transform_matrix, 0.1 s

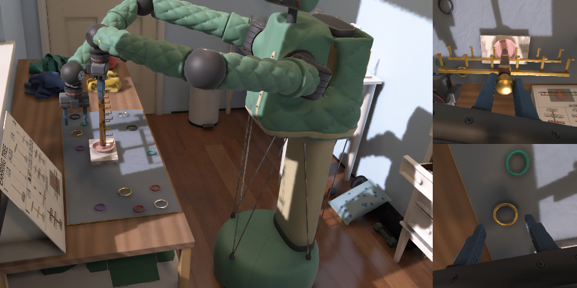R 892 -134 64, 0 -1 -100, -100 0 0, 62. L 801 41 262, 0 0 -100, 23 97 0, 26. Base. Camera 933 1677 973, -30 -82 -49, -95 30 8
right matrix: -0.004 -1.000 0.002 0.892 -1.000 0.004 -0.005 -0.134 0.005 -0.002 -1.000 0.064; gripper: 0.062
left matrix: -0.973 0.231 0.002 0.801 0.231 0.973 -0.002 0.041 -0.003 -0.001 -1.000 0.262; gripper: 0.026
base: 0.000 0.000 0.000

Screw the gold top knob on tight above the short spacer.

right matrix: -0.004 -1.000 0.001 0.893 -1.000 0.004 -0.007 -0.134 0.007 -0.001 -1.000 0.064
left matrix: -0.762 0.647 0.000 0.801 0.647 0.762 -0.003 0.040 -0.002 -0.002 -1.000 0.262; gripper: 0.019
